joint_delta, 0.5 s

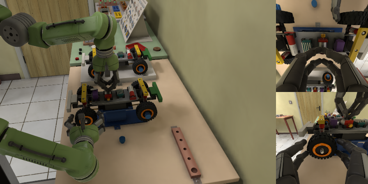R joints 12 -27 46 46 112 -117 12, 349 -13 92, 0 97 -23, 100 0 1, 80, tips 19 -49 147, 18 48 147, -18 47 147, -18 -47 147. L joints -22 -25 78 49 42 -134 69, 441 90 167, 0 15 -99, -100 1 1, 0, tips 18 6 146, 18 -7 147, -18 -6 147, -18 5 147. Torso joints 820. Base. Camera 431 -670 670, 14 80 -58, 99 -17 0

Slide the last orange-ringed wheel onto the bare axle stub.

R525492522503514460532504t500499500i500502500m500503500r500497500 L495494516493503485515502t501507501i500494500m500494500r500507500 B500500500
